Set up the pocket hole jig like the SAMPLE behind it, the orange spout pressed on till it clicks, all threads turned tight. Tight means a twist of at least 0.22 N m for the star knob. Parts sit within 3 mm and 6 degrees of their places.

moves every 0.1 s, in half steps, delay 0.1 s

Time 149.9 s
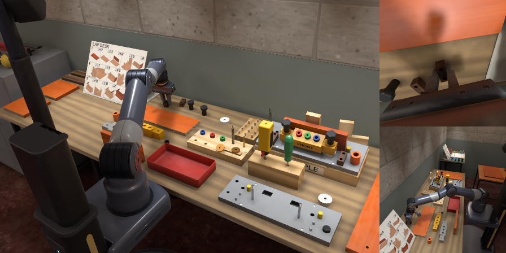C533 R450723647508599515411500546021e434645556

R511450472
R522436446
R532440417500502500500
R539454395
R543468386500502500500
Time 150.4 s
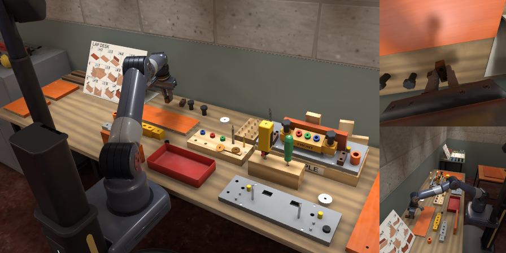C533 R455710633508598516412500547021e437619543

R545478381498504501500
R545484381498504501500
R547488380
R547490380497502499500
R547492380497504499500
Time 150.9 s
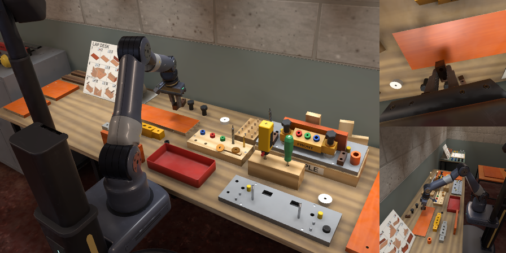C533 R467705602508598516413499549021e441599523

R545494381500504500500
R543494382500504500500
R545496381
R546498383498504501500
R547498384
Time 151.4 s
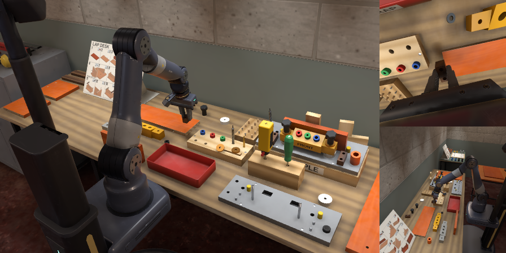C533 R479703569508598516414499552021e443588503

R546498383499504498500
R544500384
R546500383497504499500
R547500384
R547500384500504500500
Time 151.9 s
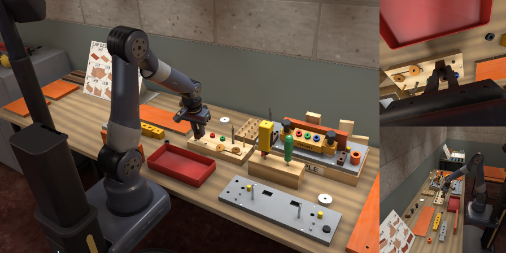C533 R491703537509598515416499555021e444583487

R547502384
R547502384497502499500
R547502384497504499500
R548502382
R548504382497502499500
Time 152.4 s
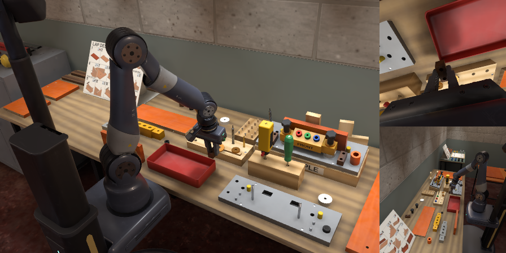C533 R503704505509598515418499557021e445582476

R549506384497502499500
R549508384
R548510386498502501500
R539514409
R528518432497502499500
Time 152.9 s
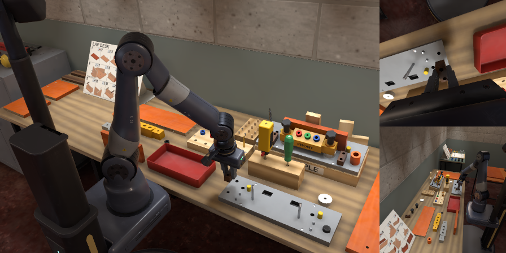C533 R514706474509598515419499559021e454585467

R519522461
R507522487
R502514499500500500500
hold
hold
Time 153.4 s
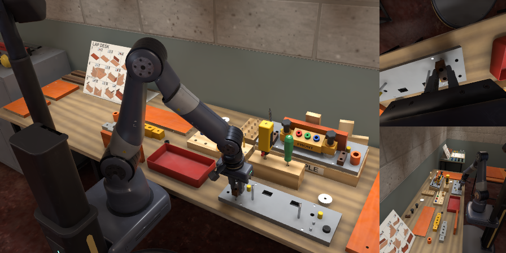C533 R517711467510599514419500559021e459587465

hold
hold
hold
R499500503
hold
R499500503
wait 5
R500508500502498499500
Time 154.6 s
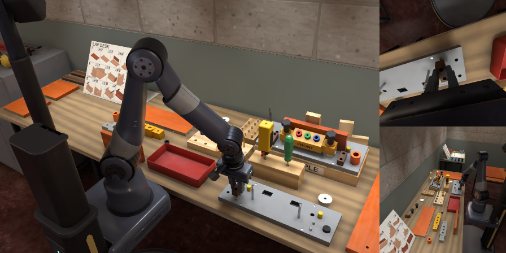C533 R517711467510599514419500559021e459587465

R499518498504498498500
R499522498
R500520500502500499500
R498518501
R498514501
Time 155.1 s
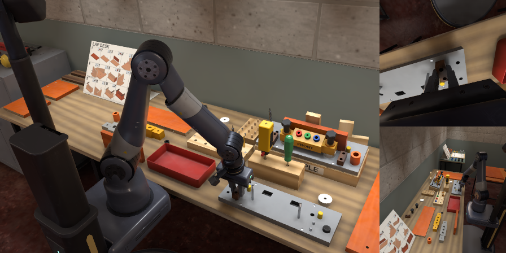C533 R517716467510598516419499559021e464589464

R500510500
R500508500
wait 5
R500500500
hold
hold
hold
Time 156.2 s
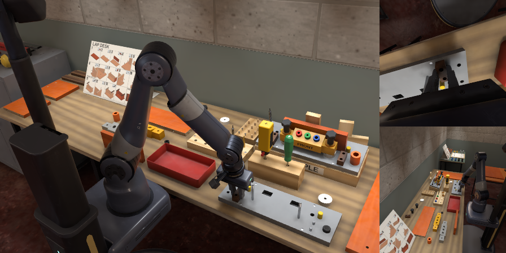C533 R517718467511598516419499558021e465589464

R500500500500500500510
R500500500500500500509
hold
hold
R498496501
R497490499
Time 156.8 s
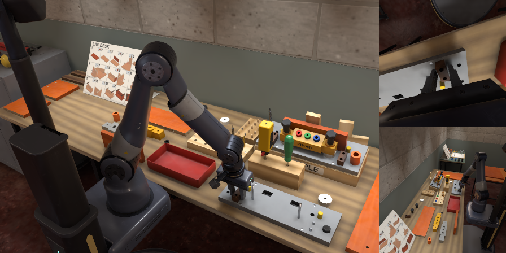C533 R517718467510598516419499558030e465589464

R496480496
R495468494
R492460511500498500508
R483458551
R473466588502498499500
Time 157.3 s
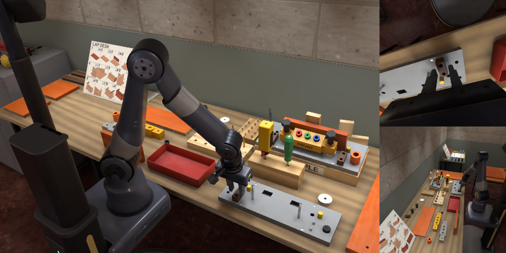C533 R516710469510598516419499558038e456585467

R467482608504496498500
R466494618504494498500
R466500618502494499500
R463500622504494498500
R465500621504494498500
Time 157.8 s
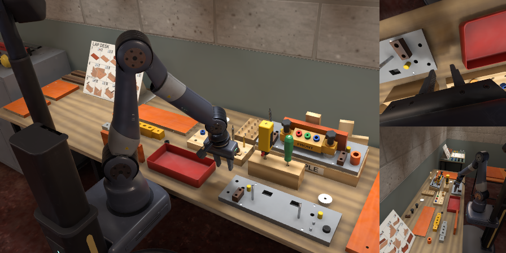C533 R507707499511598518416500554038e449583477

R465500621504494500500
R466500623506494499500
R465498621505494497500
R465500621504492498500
R466500620504492500500
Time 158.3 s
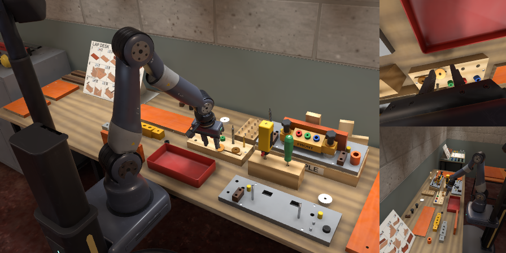C533 R498706532512597521413500550038e447585489

R466500623506492499500
R466498623506494499500
R466498623504494498500
R466500618504492498500
R465500621506492499500
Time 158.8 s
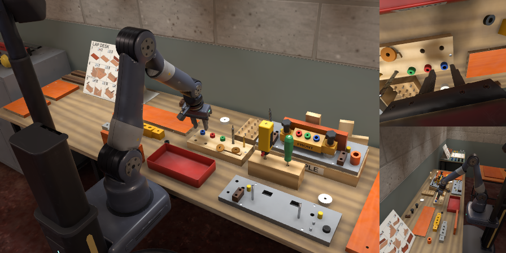C533 R489706566512596525410500544038e447590505

R466500620506492499500
R465500621504494500500
R466498618504494498500
R465498621504494498500
R465498616504494500500
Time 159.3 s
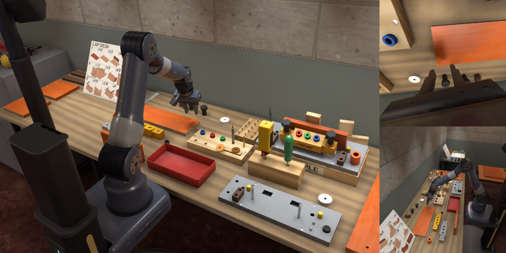C533 R480706599512595528408500538038e446600523

R466498618504494500500
R466498616504494498500
R467500617504494498500
R470506605504496500500
R477520579
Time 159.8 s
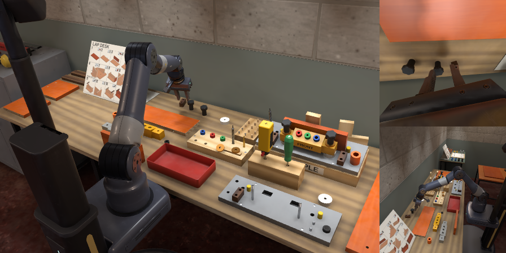C533 R471707632511594531406500533038e443617541

R485528550
R494526523502498499500
R500518509
hold
hold
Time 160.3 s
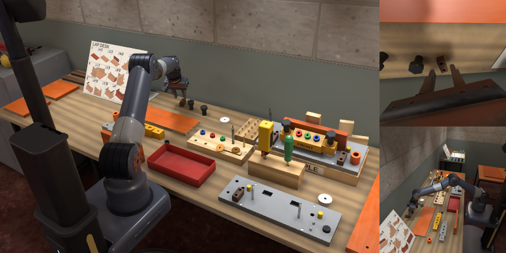C533 R468713642511594532405500532038e442626547

hold
hold
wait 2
R502498495
hold
R500496496
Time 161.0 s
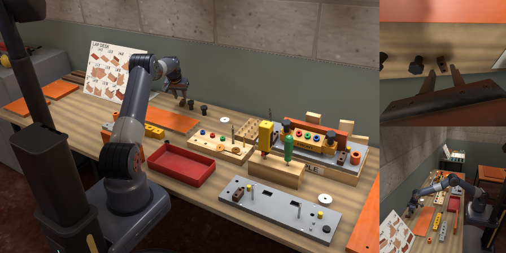C533 R469713642511594532405500532038e443626546

hold
hold
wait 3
R504516504
R506532512
R505534511
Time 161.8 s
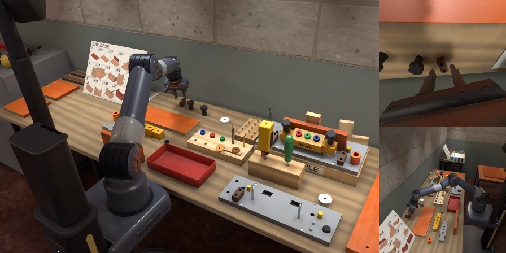C533 R469716643511594532405500532038e443629548

R504524507502500499493
R503516505
R502514504
R503510501
R502506499
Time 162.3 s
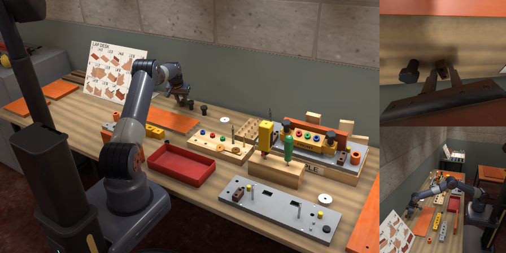C533 R470722645511594532405500532031e444633550

hold
hold
R500498500500500500485
hold
R501498497
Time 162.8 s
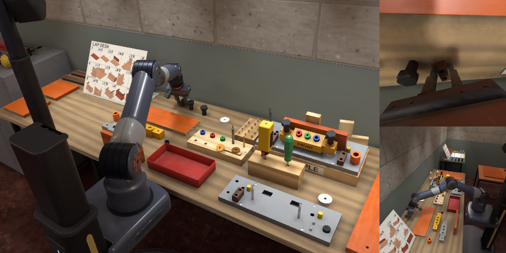C533 R470723645511594532405500532026e444634551

hold
hold
hold
R499486498501500502490
R501468497
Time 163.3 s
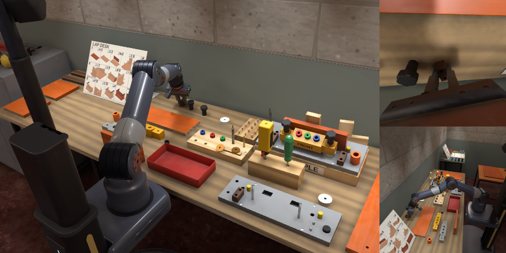C533 R470722645511594533405500532021e444633550

R504434494500502500500
R505404488
R509382478500502500500
R515378463500502500500
R525378447500504500500
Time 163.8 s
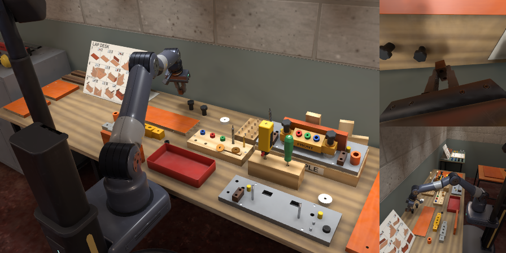C533 R472697641511594533406500534021e443619542

R531388433
R536400421500504500500
R543412411
R547424402498504501500
R550432394498504501500
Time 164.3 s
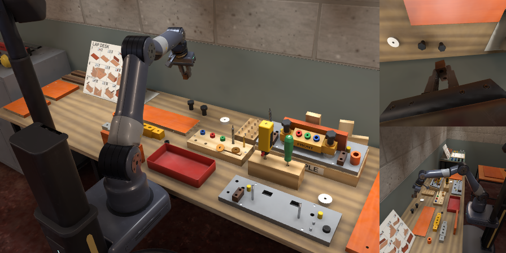C533 R482671619512594532407499537021e444599522

R551444392500504500500
R552452386499504498500
R554462385499504498500
R555466383500504500500
R556472384498504501500
